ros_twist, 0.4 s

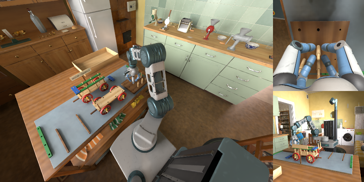R 495 -267 863, 0 0 -100, 79 -61 0, 30, tips 0 -25 157, 25 0 157, 0 25 157, -24 0 157. Base. Camera -2 114 1489, 47 -40 -79, -65 -76 0

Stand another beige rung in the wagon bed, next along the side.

twist: {linear: {x: 0.000, y: -0.001, z: -0.001}, angular: {x: 0.00, y: 0.00, z: 0.00}}
gripper: {position: 0.011}
thumb: {thumb_x: 0.000, thumb_y: 0.030, thumb_z: 0.000}
index: {index_x: -0.027, index_y: 0.000, index_z: 0.000}
middle: {middle_x: 0.000, middle_y: -0.032, middle_z: 0.000}
ring: {ring_x: 0.030, ring_y: 0.000, ring_z: 0.000}
cmd_vel: {linear: {x: 0.000, y: 0.000}, angular: {z: 0.000}}
